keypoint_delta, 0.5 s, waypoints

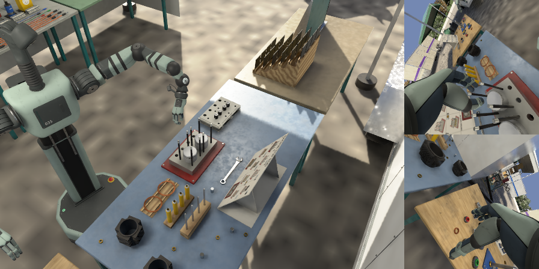R -739 1161 496, -5 99 -15, 91 -2 -41, 81, tips 13 -10 103, 18 89 104, 3 90 105, -11 90 102. L -131 1146 1151, 12 99 -7, 32 2 95, 23, tips 13 -21 104, 20 -57 106, 6 -57 105, -8 -34 55. Base. Camera 1428, -1 74 68, 100 1 0

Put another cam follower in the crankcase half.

R465601465497499479505498499 L500500500502500504499500496t500500500i500500500m500501500r500500500 B500500500
